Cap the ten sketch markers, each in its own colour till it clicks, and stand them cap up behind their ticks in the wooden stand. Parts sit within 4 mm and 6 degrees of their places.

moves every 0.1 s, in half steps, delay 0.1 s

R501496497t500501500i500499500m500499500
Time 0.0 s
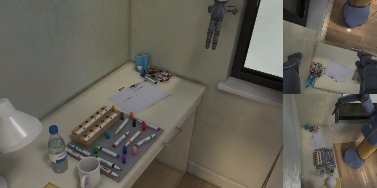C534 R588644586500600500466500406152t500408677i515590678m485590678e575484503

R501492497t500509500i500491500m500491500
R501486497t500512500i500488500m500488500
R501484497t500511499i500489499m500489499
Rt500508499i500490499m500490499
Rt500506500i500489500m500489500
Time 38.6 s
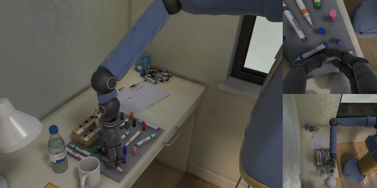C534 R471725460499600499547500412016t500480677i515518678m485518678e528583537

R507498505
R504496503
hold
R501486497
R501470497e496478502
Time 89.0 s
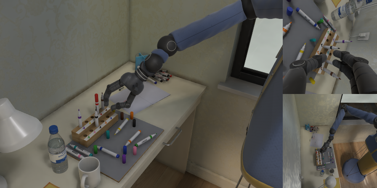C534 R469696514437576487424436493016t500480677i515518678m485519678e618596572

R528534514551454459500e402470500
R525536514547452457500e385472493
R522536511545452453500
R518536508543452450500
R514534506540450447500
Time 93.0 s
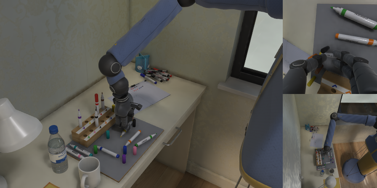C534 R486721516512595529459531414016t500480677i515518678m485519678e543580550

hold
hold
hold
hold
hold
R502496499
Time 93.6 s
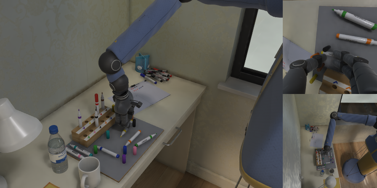C534 R486719517512595529459531414016t500480677i515518678m485519678e542575550

hold
hold
hold
R501490497500510504500t500502499i500498499m500498499
R501480497498526510500t500505498i500496498m500495498
R500470496496548518500t500501500i500499500m500498500
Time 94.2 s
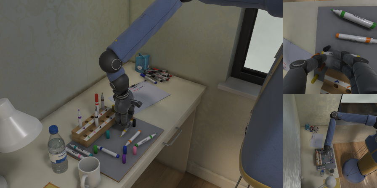C534 R486717517511596527450529418012t500482676i515517677m485517678e544575552

R499464494494570523500t500503499i500498499m500497499e537482528
R496468488493580524500t500505499i500496499m500496499e531472524
R492476486492584523500t500499501i500501501m500501501e538490525
R492488484491586521500m500502501e544518524
R494500485489586517500e548534522
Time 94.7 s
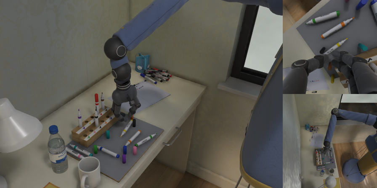C534 R484711514506599515406511467008t500485676i515515677m485515678e552571557

R495516487488586516500e549542519
R497524490487582514500t500499500e547544516
R501524493490564510500
R500520496492544506500e536542508
R501510497497522504500e525534505
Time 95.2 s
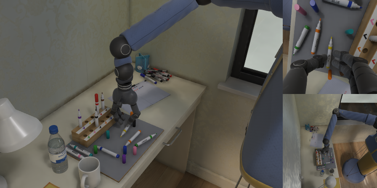C534 R483716511501600502407500536012t500482676i515517678m485517678e563581562

R502502499
hold
hold
R502516499497494499500
R502532499496490497500
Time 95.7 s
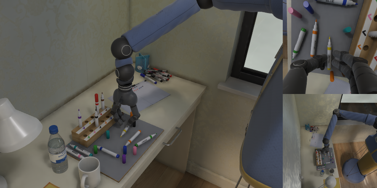C534 R483719512500600500409500541013t500482676i515517678m485517678e566586562

R502534499
R499528498
R503522496
R504514498
R502506499
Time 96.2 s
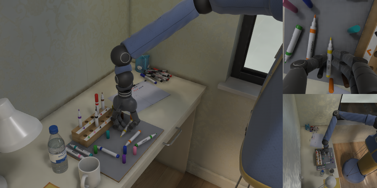C534 R483726512501600499407501538012t500482676i515516678m485516678e565590561

hold
hold
Ri500496500m500496500
hold
hold
Ri500495500m500495500
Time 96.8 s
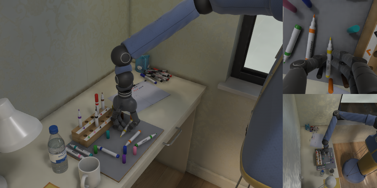C534 R483726512501600499407501538011t500481677i515515678m485514678e566590561

hold
Ri500495500m500495500
Rt500502499i500499499m500498499
Rt500505498i500497498m500497498
R505502497t500506498m500496498
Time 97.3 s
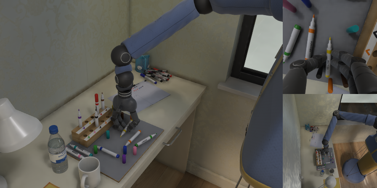C534 R483726512500600500407500538010t500481676i515514678m485514678e566590561

R505492497i500496499
R504482495t500504499e499488503
R501474497
R501472497
R501474497
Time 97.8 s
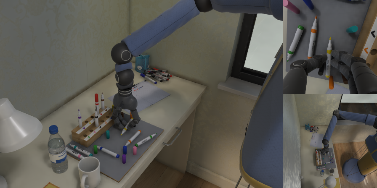C534 R483723512501600499408501538009t500481676i515513678m485513678e566588561

R499480498
R499488498
hold
hold
R501498497
R501492497500502504500
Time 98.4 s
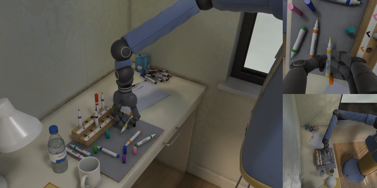C534 R483720512501600499407501538009t500481677i515513678m485513678e566586562

R501482497499508512500
R498468496496516522500
R495450496495526537500
R488438495492534545500e617492540
R477430494490538549500
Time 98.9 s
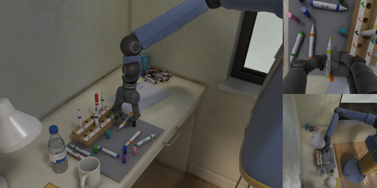C534 R482714512484599498414487549009t500481677i515513678m485513678e580585567

R465432494486538550500
R458434493484536551500
R453438493483534550500
R450444491482532548500e574530503
R451454492482530546500e557536497
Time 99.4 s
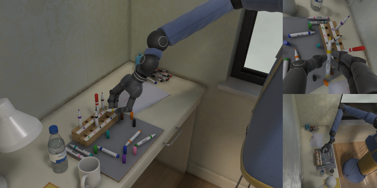C534 R471695510443582500448464577009t500481677i515513678m485513678e605588573

R452460491481526544500e545544492
R453468493482524543500e535550488
R456476494481522542500
R458484493481520542500
R460492492481520542500
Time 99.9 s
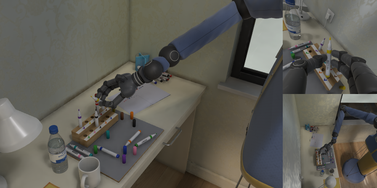C534 R456685509416554505485468593009t500481677i515513678m485513678e614603569

R460502492481518542500
R462512493481518544500e478594455
R467528493478518548500e472608443
R471548493475518552500e469626426
R480554492480514547500e469620421
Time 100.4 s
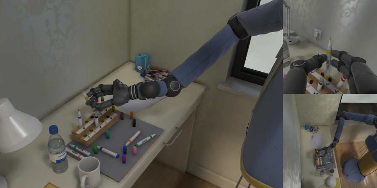C534 R446687509404524512508485598009t500481677i515513678m485513678e610621560

R493548495488510536500e478592433
R500530496492506523500e486558453
R502514495497504511500e491530475
hold
R501498497
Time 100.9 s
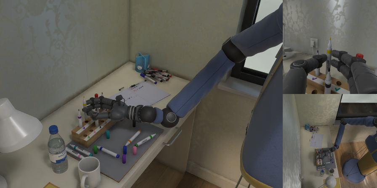C534 R443696508402500518518501598009t500481677i515513678m485513678e605641547

hold
R499500498
R499506498
R501508497501500502500
R501506497
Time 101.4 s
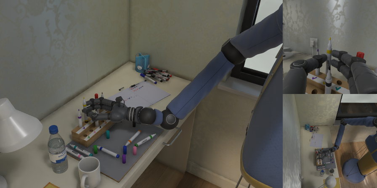C534 R443698508402499518518500598009t500481677i515513678m485513678e605642546

R501506497
R501506497
R501506497
R501506497
R501504497
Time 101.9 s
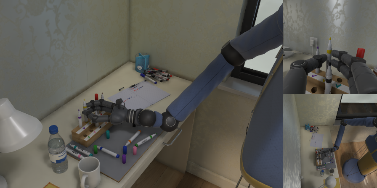C534 R443700508402499518518500598009t500481677i515513678m485513678e604643545

R501500497
hold
Rt500505498m500497499
hold
R501496497
R501492497
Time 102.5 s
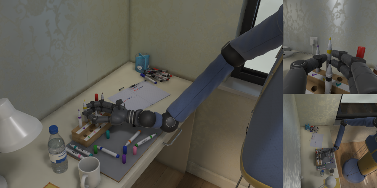C534 R443701508402499518518500598009t500481676i515513678m485513678e604644544

R501488497
R501488497
hold
hold
R501496497
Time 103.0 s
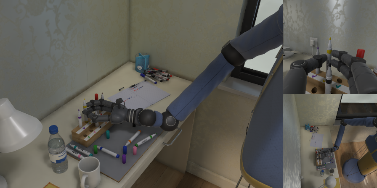C534 R443699508402499518518500598009t500481676i515513678m485513678e605643545

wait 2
R501492497502500504500
R501488497502500508500
R501490497
R501496497502500504500
hold
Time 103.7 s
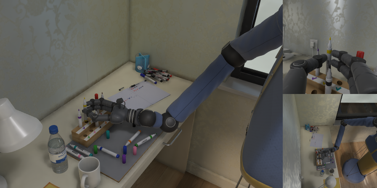C534 R443698508402495518518500598009t500481676i515513678m485513678e605644544

hold
R499500498e493498499
R499506498e492502498
R499508498501500502500e494506494
R501508497
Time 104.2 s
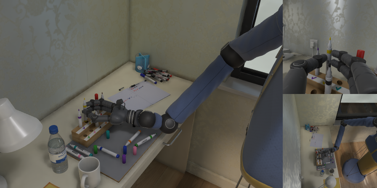C534 R443699508402494518518500598009t500481676i515513678m485513678e603645544

R501506497
R501506497t500503499i500498499m500497499
R501502497t500502499i500498499m500497499
Rt500501502i500497501m500498501
Ri500498501m500498501
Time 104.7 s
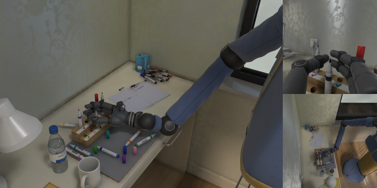C534 R443701508402493518518500598000t500487674i515509677m485508677e603646542

Rt500501502i500498501
Rt500504500
Rt500505500
Rt500502499i500498499m500498499
Rt500504498i500495499m500496499
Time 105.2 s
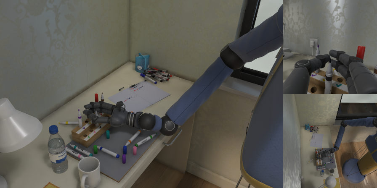C534 R443701508402493518518500598000t500491676i515507678m485507678e603646542

Rt500506497i500494498m500494498
hold
Rt500501500i500499500m500499500
hold
hold
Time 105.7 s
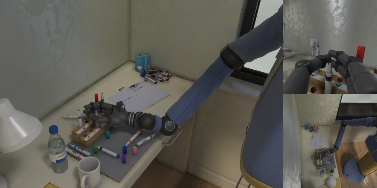C534 R443701508402493518518500598000t500491676i515505678m485505677e603646542

Ri500499500
Rm500499500
hold
hold
Ri500500499
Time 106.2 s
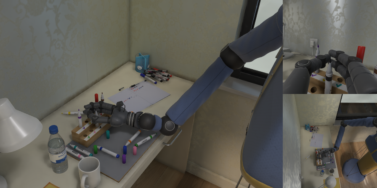C534 R443701508402493518518500598000t500491676i515505678m485505678e603646542

hold
hold
hold
Ri500499499
hold
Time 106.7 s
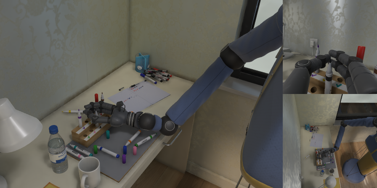C534 R443701508402493518518500598000t500491676i515506677m485505678e603646542

Ri500499500
hold
R504490498507500496500t500500499i500501501m500501500
R507482496520502491500t500494500i500507500m500507500
R510472497536502483500t500490500i500512500m500512500e502462533
R512462498553500476500t500490501i500512500m500512500e501444545
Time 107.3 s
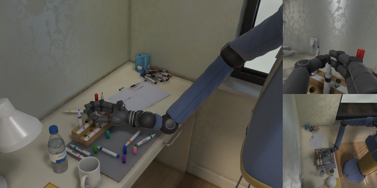C534 R443699508402495518519492598000t500490676i515507678m485507678e604644544

R511454499564498471500e504434550
R511454499567496469500e505432547
R510454502572492469500e503428548
R509454504575488467500e500422547
R506458503576486464500e499418546
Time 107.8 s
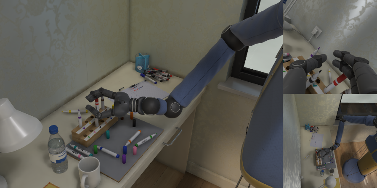C534 R446689508402511518507435576016t500480677i515519678m485518678e604628556

R503458505576482464500e498416542
R502460508576478464500e497414540
R500464509576476464500e493412538
R498466513576472464500e491408534
R496468514575468462500e489406531
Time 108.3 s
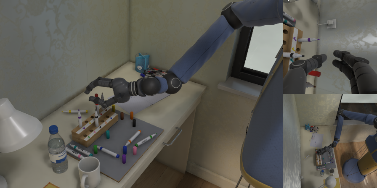C534 R447679511406530517471405511017t500480677i515519678m485519678e602606567

R494472514575464462500e486408525
R492478515572462461500e479412520
R490480515571460462500e472414515
R489484517569456463500e464416510
R485488519566452462500e460418506
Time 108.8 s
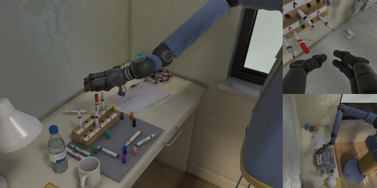C534 R445673516415551515454444430017t500480677i515519678m485519678e595578573

R484490520564450463500e453420500
R483494518563448464500e446420497
R481498519560444463500e441424491
R479500520558442464500e438430486
R479504520556440465500e432434482
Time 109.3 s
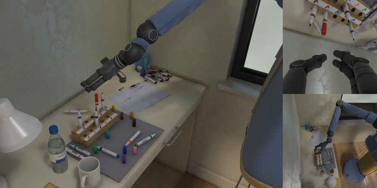C534 R441673521426566512487503401017t500480677i515519678m485519678e584562572

R479508520555438466500e430440476
R477512521550438466500e441474479
R477516521547436468500
R476518519545432469500e444490476
R476518519543430470500e443494474
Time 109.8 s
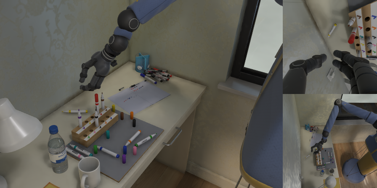C534 R436677528441580509550545426017t500480677i515519678m485519678e569549567

R478526518539430470500e438494469
R475526520535430472500e440502469
R475530518532430474500
R478532518528430476500
R476534519526428477500
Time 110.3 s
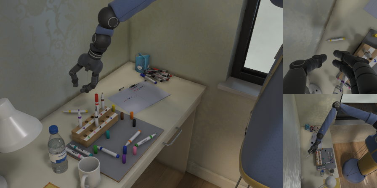C534 R429687534460592506592540501017t500480677i515519678m485519678e549547556

R475538518524426476500
R474540516522426477500e410500433
R477542517518426479500
R477544517516428480500e426536438
R479548516512430480500e431554439
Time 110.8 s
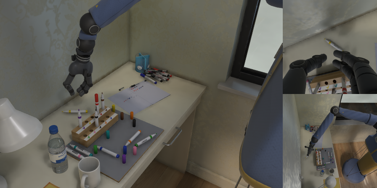C534 R423698539476597503576517563017t500480677i515519678m485519678e531545543

R478550514510430481500e427560432
R479552511508428482500e432574428
R479554511504428482500
R482552509502436483500
R484538504502450487500
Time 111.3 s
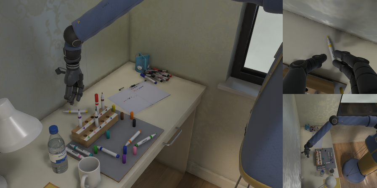C534 R417713544493600499520502598017t500480677i515519678m485519678e514561525

R490520503502468495500
R500508500
hold
hold
R501496497502500499500
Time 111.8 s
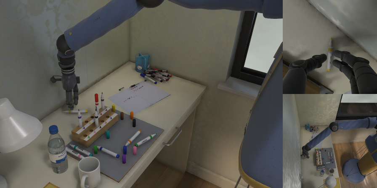C534 R415719545499600499494501600017t500480677i515519678m485519678e508571516

hold
hold
R506516499
R507534501499500498500
R506538499
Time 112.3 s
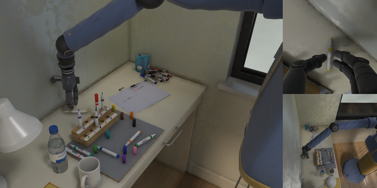C534 R415721545500600500494500600017t500480677i515519678m485519678e507573515

R502528499
R502520499
R504514498
R504506498
Rt500504500i500497500m500497500
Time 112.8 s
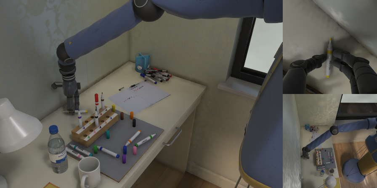C534 R415728546500600499494501600016t500480676i515518677m485519678e507583511

Rm500496500
Rt500504500
Rt500504500i500497500m500496500
Rt500499500i500497500m500499500
Rt500501500i500501500
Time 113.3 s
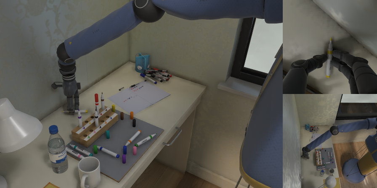C534 R415728545500600498494502600011t500482677i515516678m485515678e507583511

Rt500503499i500499500m500499500
Rt500507498i500498499m500497499
Rt500508497i500496498m500495498
hold
Ri500496499
hold
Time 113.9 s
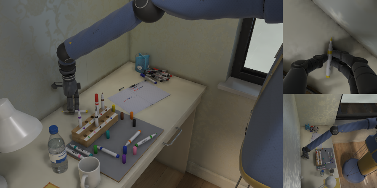C534 R415729546500600499494501600009t500483676i515515677m485514677e507583511

hold
R504496495
R504488495
R503478496
R504468498
R504468498
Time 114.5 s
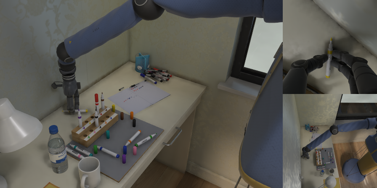C534 R415727545500600499494501600009t500483676i515515677m485514677e507580512

R504474498
R503484496
hold
hold
hold
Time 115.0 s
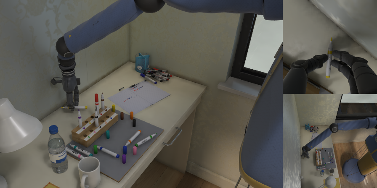C534 R415722545500600499494501600009t500483676i515515677m485514677e508575514

hold
hold
R504494498
hold
R504496498
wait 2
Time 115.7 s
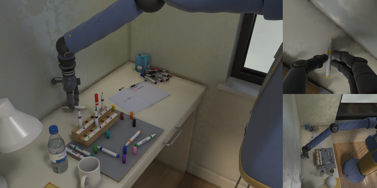C534 R415722546500600499494501600009t500483676i515515677m485514677e508575515

R504488498500516504500
R505478497498536510500
R508464498495556516500e550488573
R510456493492572520500
R510452493489580522500
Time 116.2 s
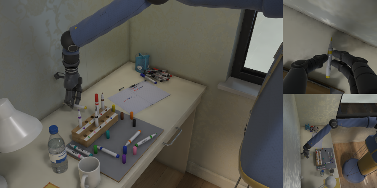C534 R416716545489599498534505594009t500484676i515515677m485514677e519569531

R508452489486582521500
R509456486482582521500
R509458484479580520500
R514460484477580521500
R514460484474580523500i500495498
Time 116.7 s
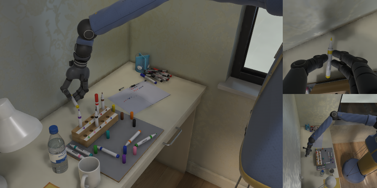C534 R417705542470595498583527548009t500484676i515515677m485514677e538569548

R516462483471578522500
R516462478468576521500
R516466475464576522500e574542533
R516470475462576522500e574542528
R516470475460574523500
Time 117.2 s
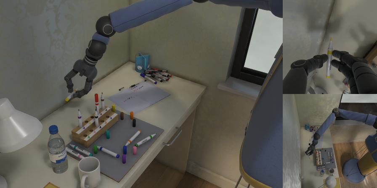C534 R421695538451587501583547470009t500483676i515515677m485514677e561578561

R517472473458572523500
R519474472454570525500
R521476471452568525500
R521478471450568525500
R518480470448566526500e557552501
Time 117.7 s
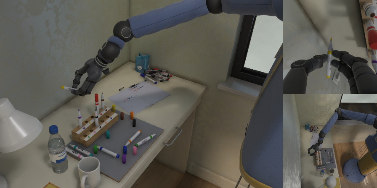C534 R426687532435576505530532410009t500483676i515515677m485514677e581591566

R519484467446564526500
R519486467445562529500
R521488466444560530500
R522490468441558529500
R519492467439556530500e550562483
